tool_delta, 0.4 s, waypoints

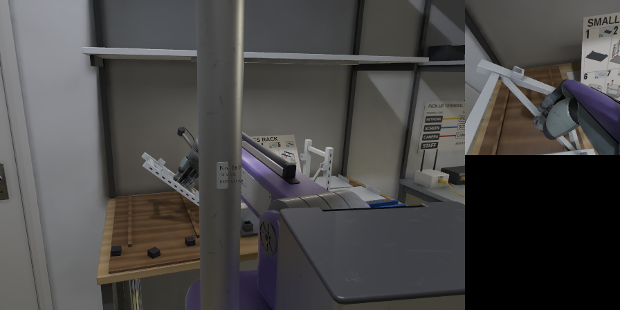R -194 376 1094, -63 76 -18, 8 30 95, 5, tips 16 38 122, 21 59 122, 4 57 123, -12 54 119, -27 66 108. Base. Camera 544, 0 25 97, 100 -1 0

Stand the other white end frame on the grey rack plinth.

R429481412524544499495t500521490i500487496m500494497r500496498l500500500 B500500500
